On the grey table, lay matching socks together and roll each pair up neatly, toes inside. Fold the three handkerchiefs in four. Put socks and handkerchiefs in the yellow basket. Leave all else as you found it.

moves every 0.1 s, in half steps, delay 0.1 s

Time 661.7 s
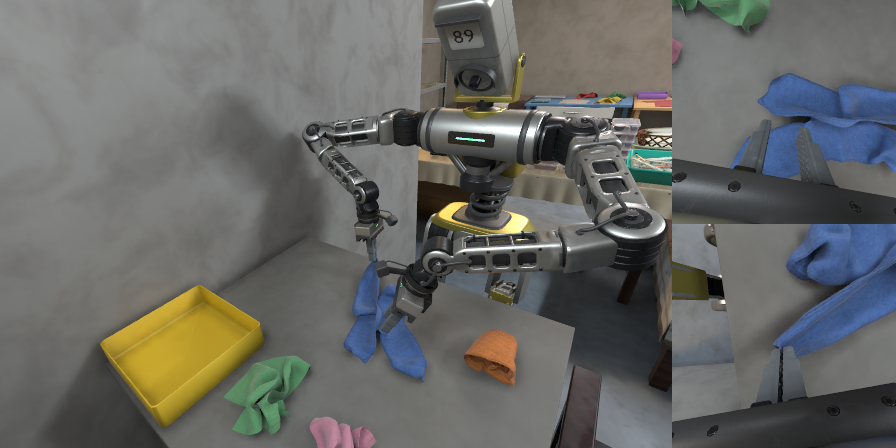C527 R518643465505599487453491412002e480557527 L516636388455588514529500596030e609572362

L450550515499508494500
L465556513498504496500
L477560508498502498500
L487548505
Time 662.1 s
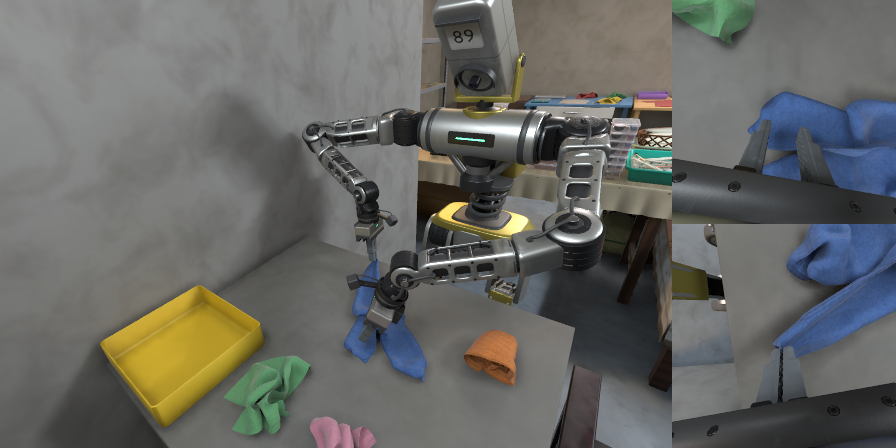C527 R518643465505599487453491412002e480557527 L505647391460591515535500594030e595578371

L494532501
L498516500
hold
hold
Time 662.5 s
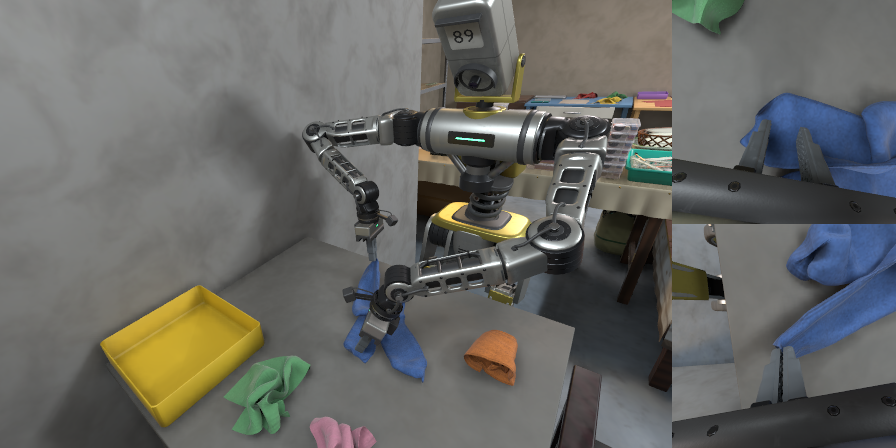C527 R518643465505599487453491412002e480557527 L503655392461591515535500594030e593582375

hold
L500500500
L500502500
L500506500
L500506500
L500506500
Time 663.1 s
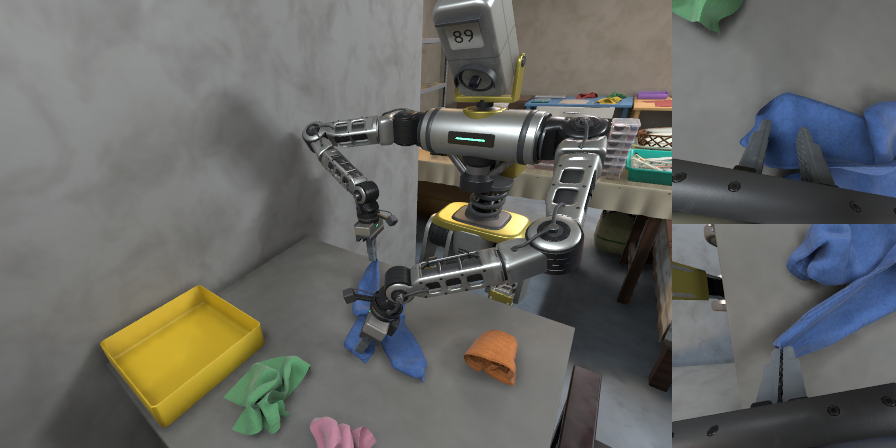C527 R518643465505599487453491412002e480557527 L503655392460591515535500594030e593582375

L500506500
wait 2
L500506500500500500497
hold
L502504500
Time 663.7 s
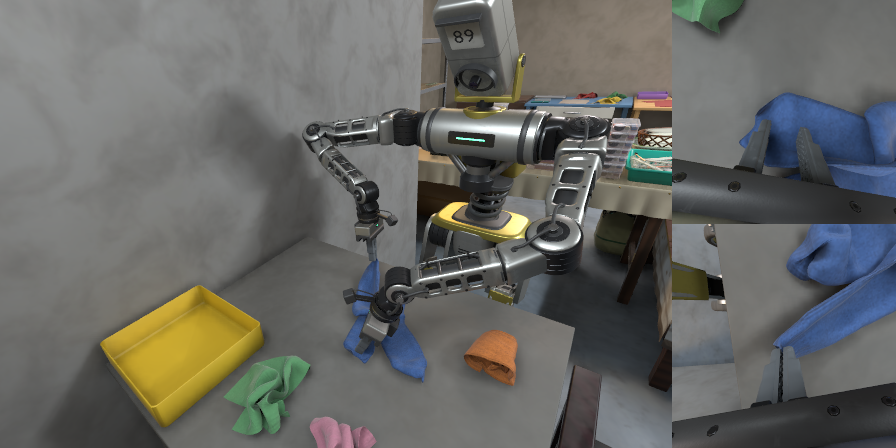C527 R518643465505599487453491412002e480557527 L503655392460590515535500594027e592583375

L502504500500500500497
hold
L502506500500500498497
hold
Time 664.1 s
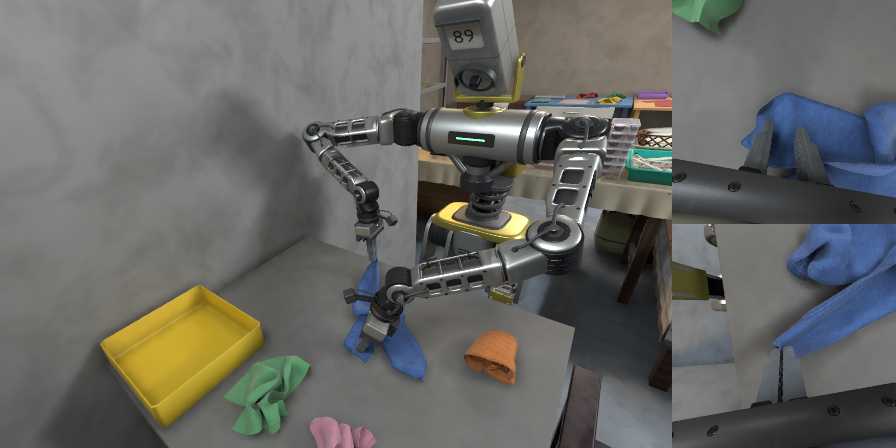C527 R518643465505599487453491412002e480557527 L503655392460590515535500594022e593583375

L502506500500500500497
hold
L502504500500500498497
hold
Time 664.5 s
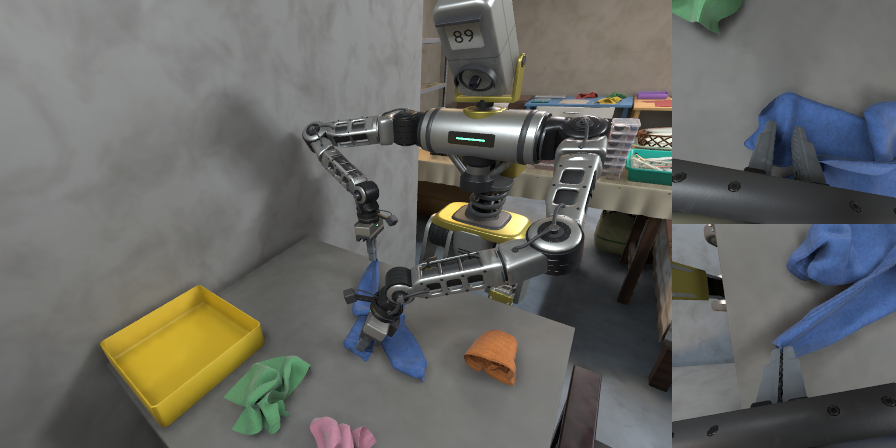C527 R518643465505599487453491412002e480557527 L503655392460590515535500594016e593583375

L500506498500500500497
hold
L502504500500500498497
hold
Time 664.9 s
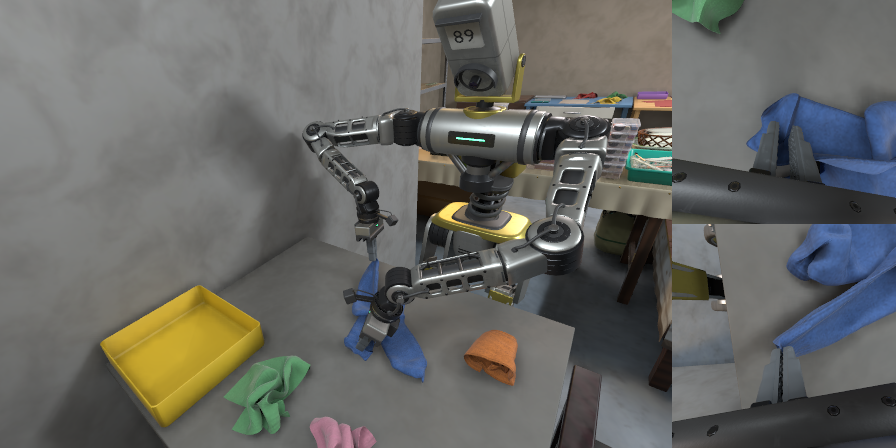C527 R518643465505599487453491412002e480557527 L503655392460590515535500594013e593583375

L502506500500500500497
hold
L502506500500500498497
hold
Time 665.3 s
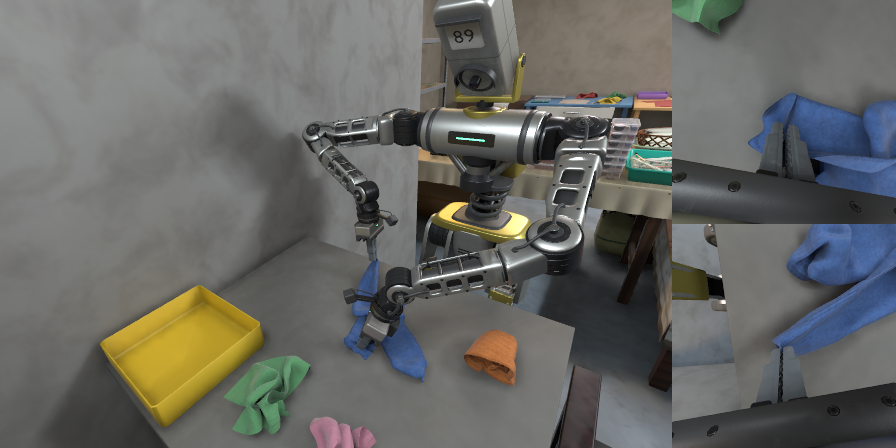C527 R518643465505599487453491412002e480557527 L503655392460590515535500594003e593583375

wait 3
L502504500500500500507
hold
L502506500
hold
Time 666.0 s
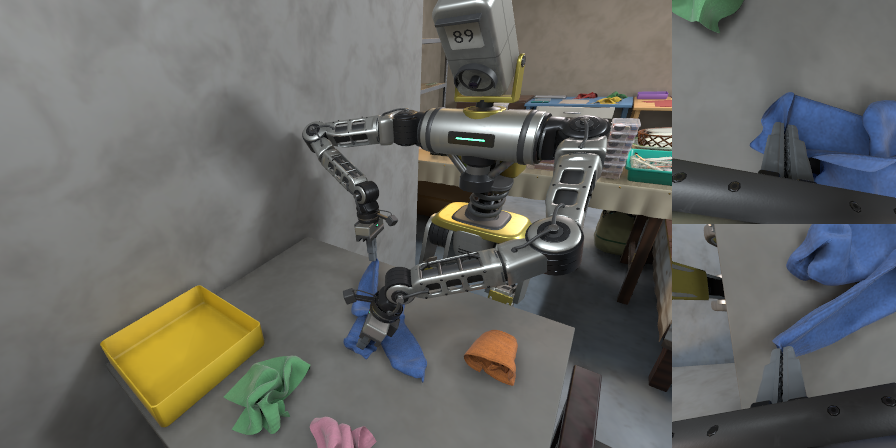C527 R518643465505599487453491412002e480557527 L503655392460590515535500594003e593583375

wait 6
R500494500500498500500 L502498500498500500500
R500486500 L504488500496498500500
R500474498500496500500 L504468500492496501500
R502464498502494500500 L504450502490496503500
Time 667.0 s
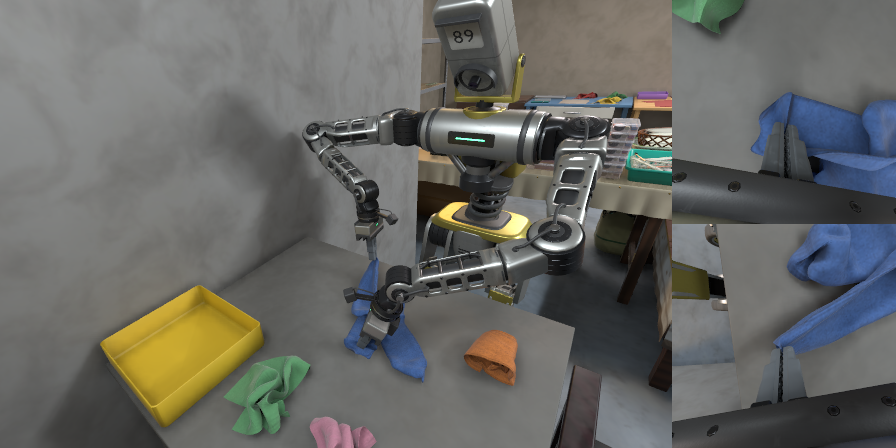C527 R518642465505599487453491412002e481557528 L503655392460590514535501594003e593582374

R502462498502492500500 L504446502490494503500
R502466496500492500500 L506452499490494503500
R502474496500492500500 L508462499490494503500
R505482494500492498500 L508472497490492501500
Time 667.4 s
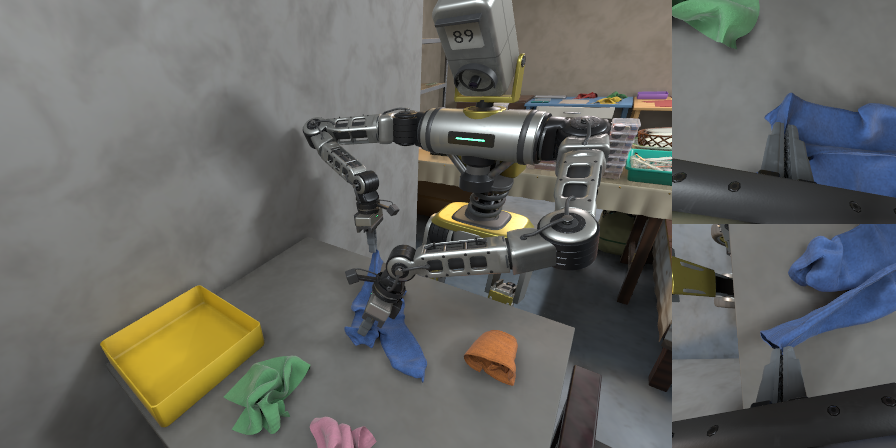C527 R519635465506599488458491410002e481554529 L504645392458590506531508595003e595576370

R505486490500488498500 L515478491492488499500
R507490487500484498500 L524482484494484497500
R512492481500482498500 L533486475496482496500e522482482
R514492477498482498500 L539486470496480496500e526482480
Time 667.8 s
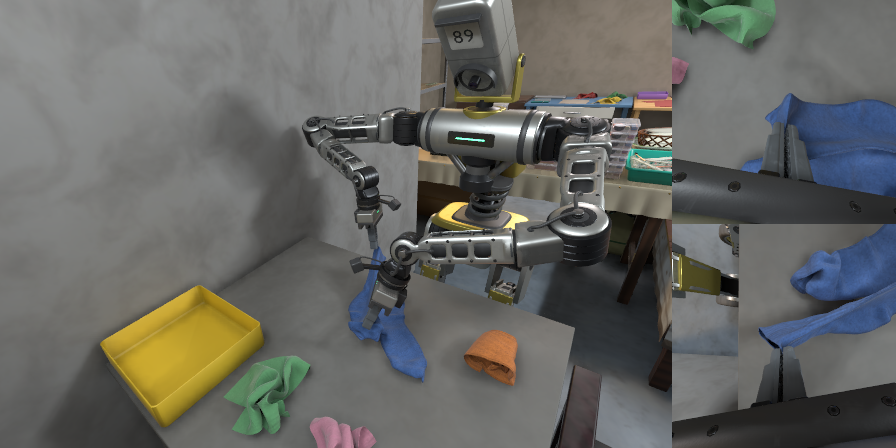C527 R520631463507599488465492407002e480553527 L507639391457590497524515596003e597573368

R514494475498484498500 L543488468496480496500e530488481
R513496473498484498500 L543494468498482496500e534492481
R511500473500482496500 L539498468500482496500e530494485
R507504473500480496500 L535504467500482496500
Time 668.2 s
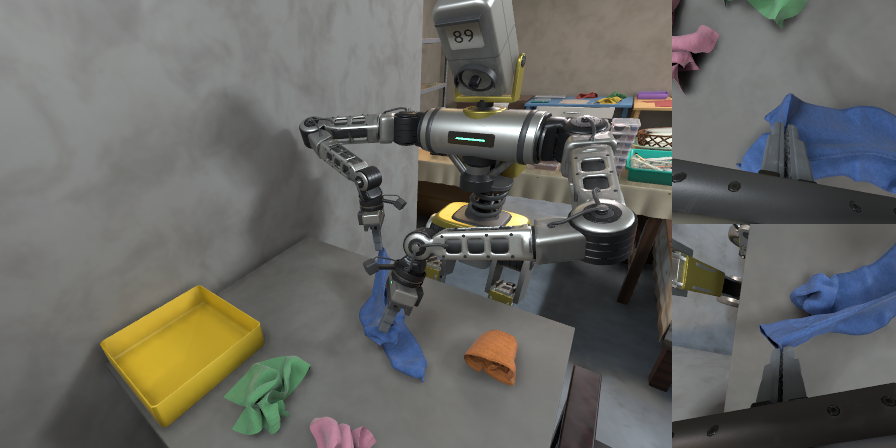C527 R523630458511599489478491403002e478552520 L516636384461591488509517598003e603570364

R503512468498480496500 L531514467500480496500
R501520468498480496500 L529522469502480496500
R503524472500482496500 L525528472506482497500
R506526478500484498500 L522532478508486497500
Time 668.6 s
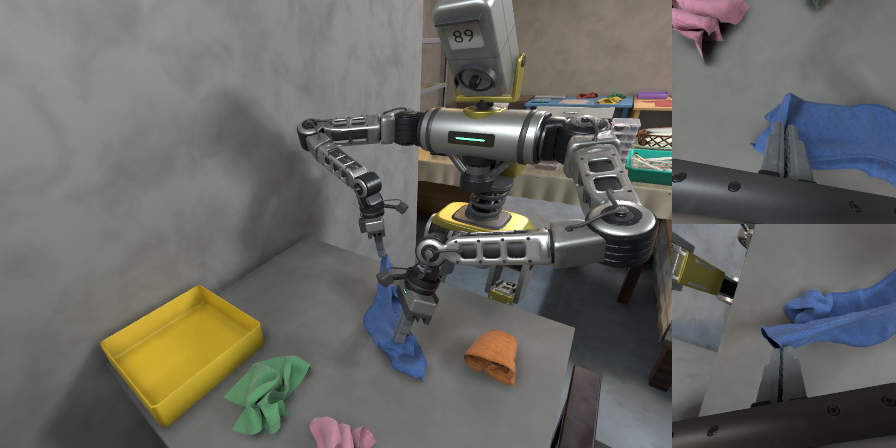C527 R524632451515598490493491401002e477552512 L523639377466593484495516599003e608571362

R512530485498490498500 L522534484510490499500
R515534491500494500500 L521538490512492501500
R519536496500496500500 L520542496514494503500
R522536498 L518544500514496503500
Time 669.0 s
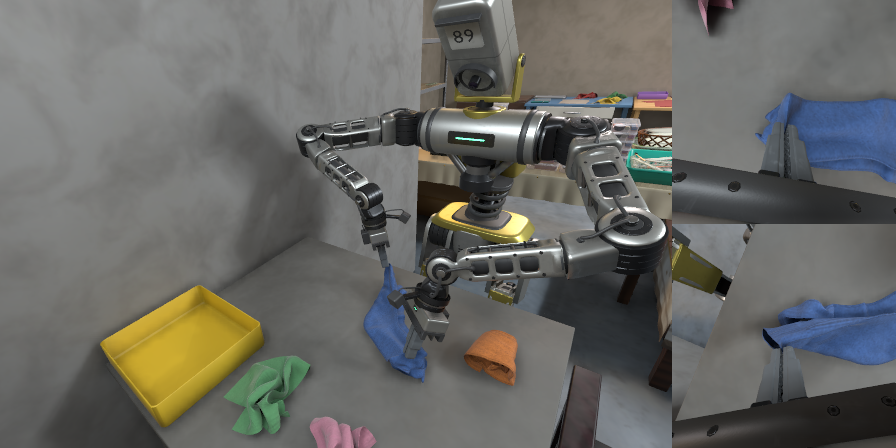C527 R526638448518598492501492400002e477556505 L528646373468594488487508599003e613575362

R518530502500498500500 L514534501510496501500
R512520503 L508522503506498501500
hold
hold
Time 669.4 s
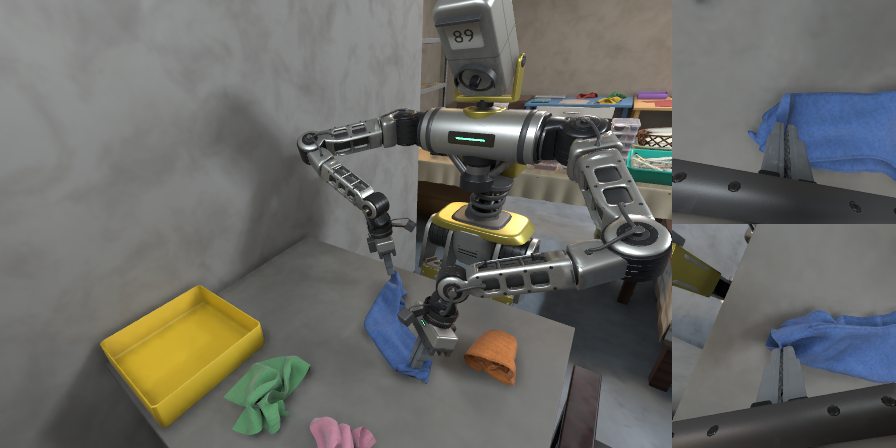C527 R530644448518598492502492400002e478560501 L531653373467594494484501599003e616579362

R500500500 L500500500
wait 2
R502502504500502500500 L500498500
R505502509502508500500 L502496500
R509504513502516500500 L504492500e500490496
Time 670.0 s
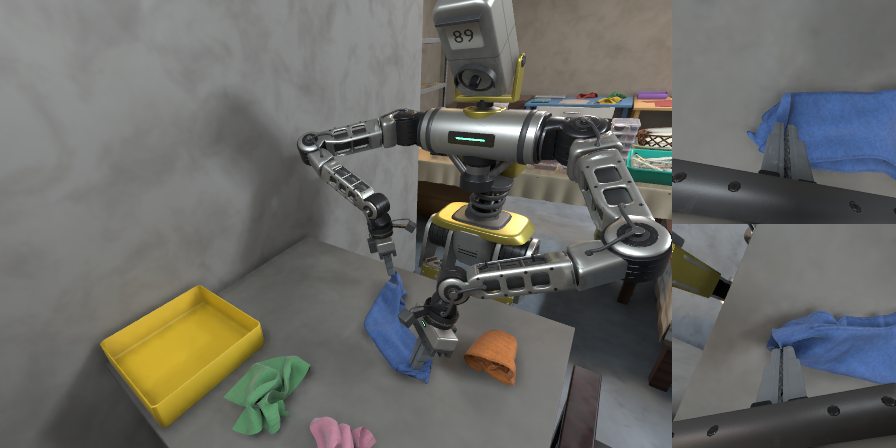C527 R530645448518598492502492400002e478560501 L531654373467594494484500599003e617579362

R512506517504522500500 L504490500
R510506517504520500500 L504490500
R507504511502514500500
L500498498
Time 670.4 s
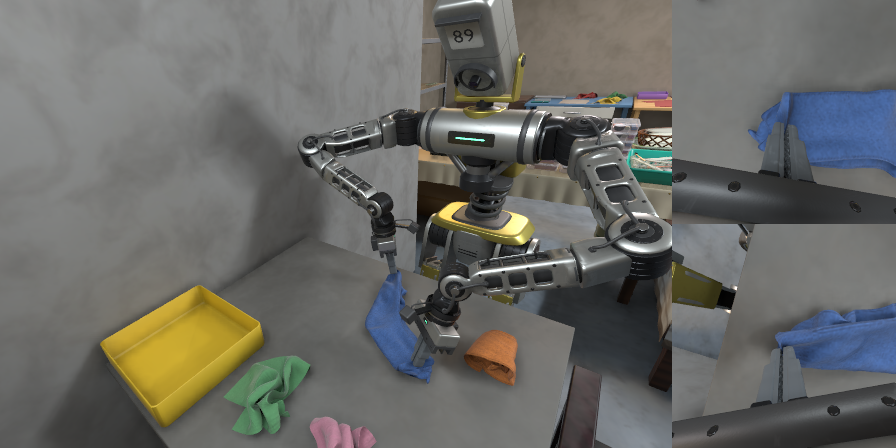C527 R532646451516598492488494401002e478562503 L532652373467594494484500599003e617577361

hold
hold
hold
R500500500500500500540 L500500500500500500540
R500500500500500500540 L500500500500500500540
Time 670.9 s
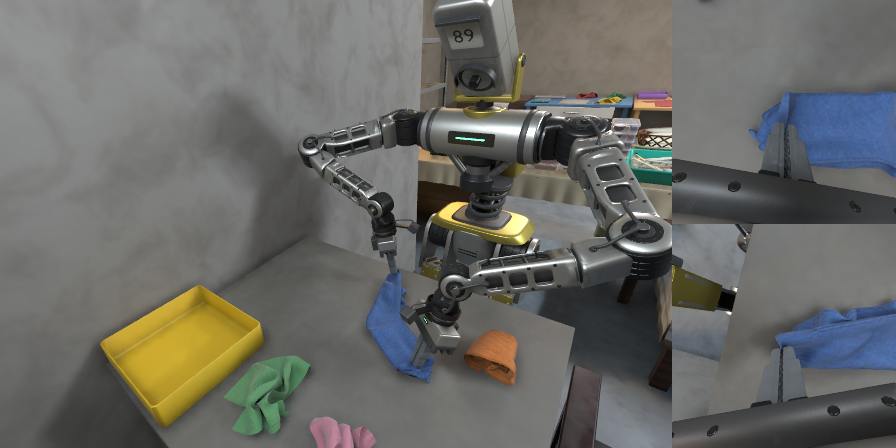C527 R533647452516598492486494401002e478563503 L532651373467594494484500599003e617577361

R500500500500500500526 L500500500500500500540
L500500500500500500513
hold
hold
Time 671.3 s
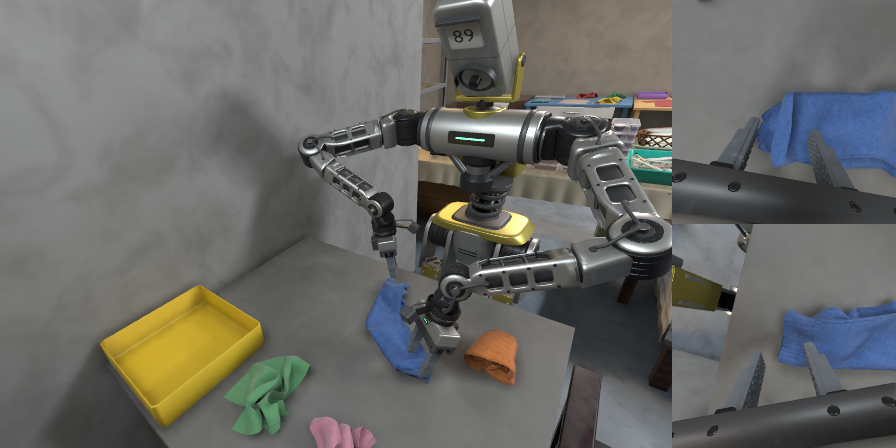C527 R533647452516598492486494401046e478563503 L532651373467594494484500599056e617577361

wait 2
R500490504502502498500 L500490500
R499478508502504498500 L502478500
R497466508502510496500 L504460500
R495460506503514494500 L508450499500502502500
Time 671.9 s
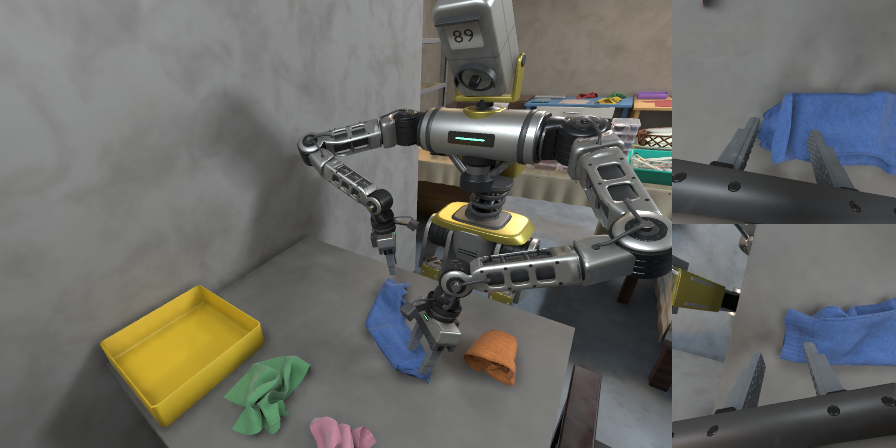C527 R532644452517598492484495401046e478562505 L532649373467594494484500599056e618576361

R491468493503516494500 L516452498501506512500
R486480481503514494500 L522460496500510520500
R481488466503514494500 L531468495498514522500
R480492458503514494500 L535470495498516522500
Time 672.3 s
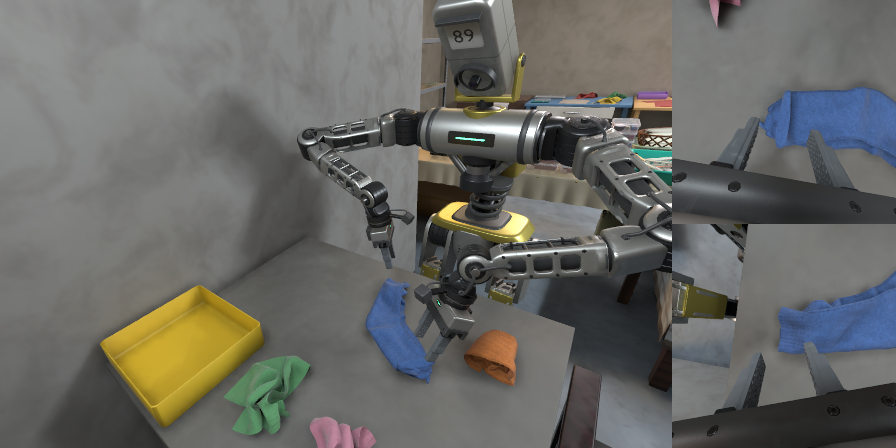C527 R530637450520598492472498404046e477558508 L536638372457590496489499599056e626572358

R480498458501514494500 L535474495500514524500
R484502458500512496500e498496478 L535478495500512524500
R488510459500510496500e501502468 L535480495500512524500
R490514461498510498500e503506470 L533482495500512522500
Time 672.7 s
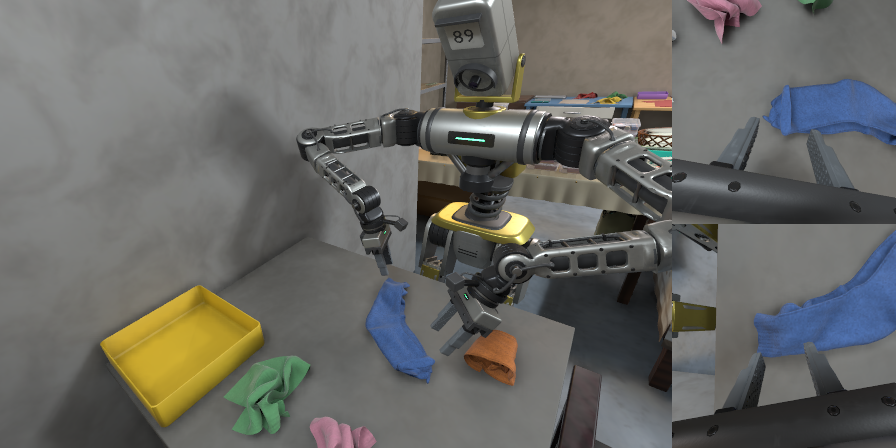C527 R526637441523597491463500407046e477558504 L544633372442581500500500600056e642570358

R493512469498508498500 L524488496500510516500
R496508481 L516494500501506510500
R499506492500502500500 L506498499501502506500
hold
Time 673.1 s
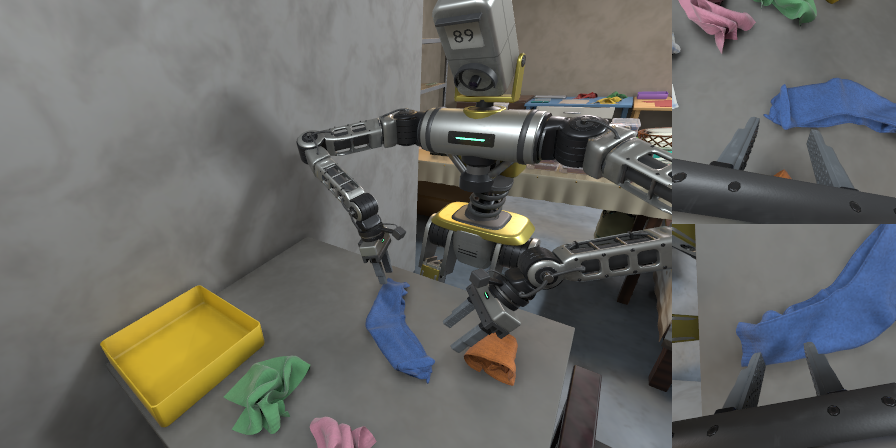C527 R525639436524596490459501409046e478559499 L549631371433575504506500600056e653568360

L500500500
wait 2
R502504500
R506510501502500500500
R514520501506500499500
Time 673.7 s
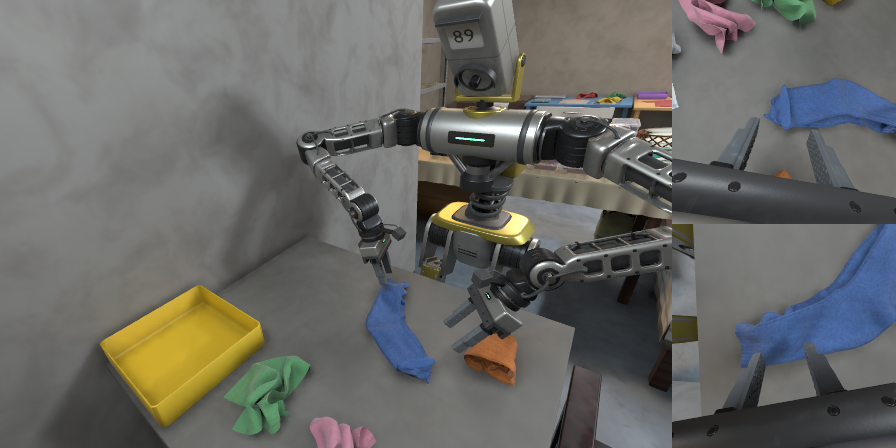C527 R525640435524597490459500409046e478559498 L549631371433574504506500600056e654568360

R518530500506500497500
R516534500506500497500
R512536499506500499500
R510536501504500498500
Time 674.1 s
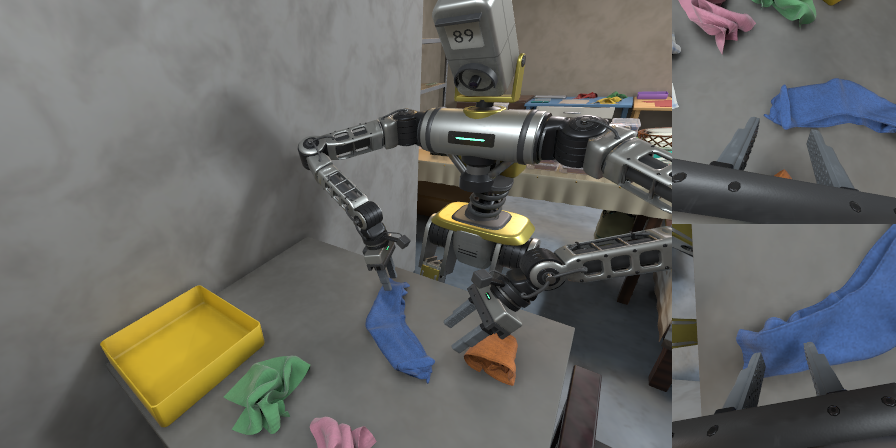C527 R528645435526596493459504409046e479563494 L549631371433574504506500600056e654568360

R506536501
R504528500
R502518498
hold
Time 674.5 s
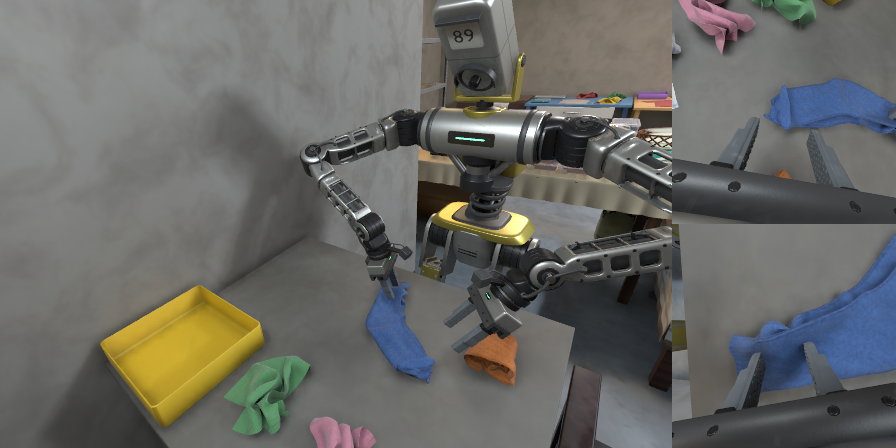C527 R530653435526596496459507409046e480567492 L549631371433574504506500600056e654568360

hold
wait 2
R500502500
hold
R500504500
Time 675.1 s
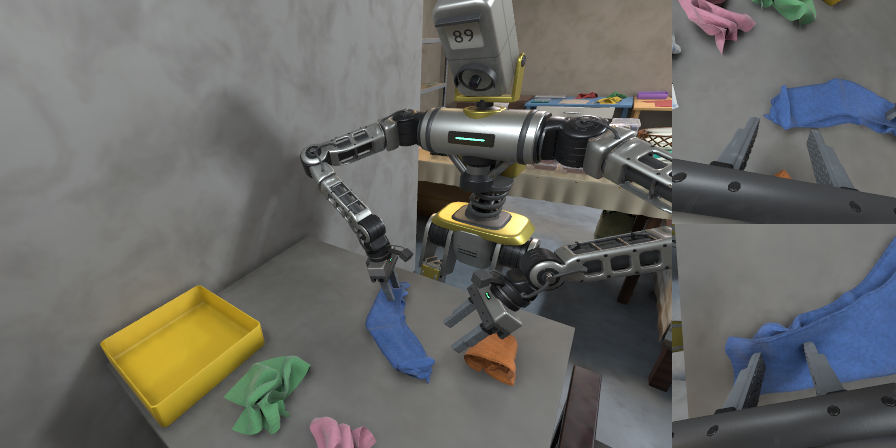C527 R530654435526596495459507409046e480568491 L549631371433574504506500600056e654568360

hold
hold
R500504500
hold
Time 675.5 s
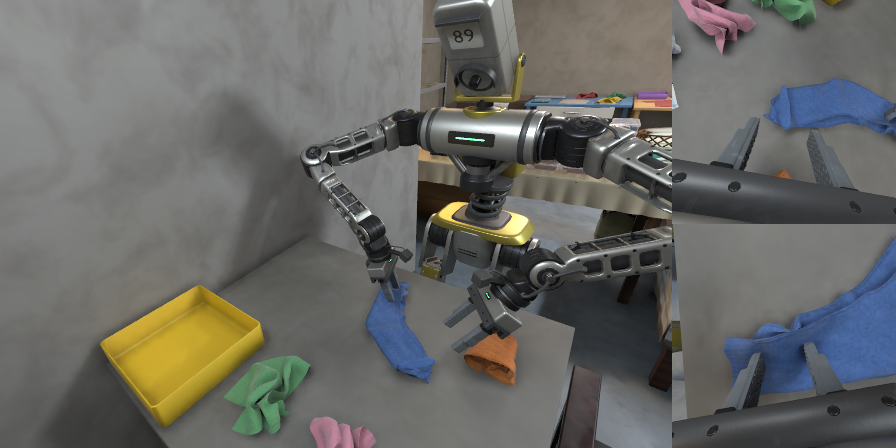C527 R530654435526596495459507409046e480568491 L549631371433574504506500600056e654568360

hold
hold
R500502500500500500497
R498502498
R496502496500500500497
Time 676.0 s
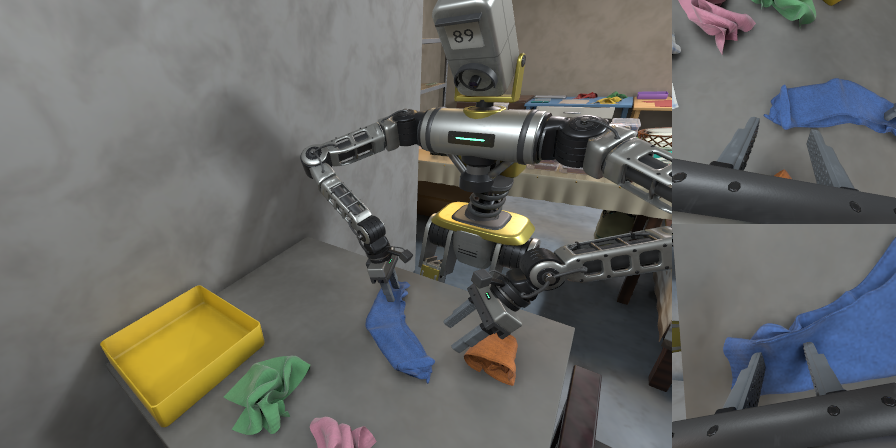C527 R530655435526596495459507409043e480568491 L549631371433574504506500600056e654568360

R497502494
R499502494500500500497
R499502494
R499502494500500500497
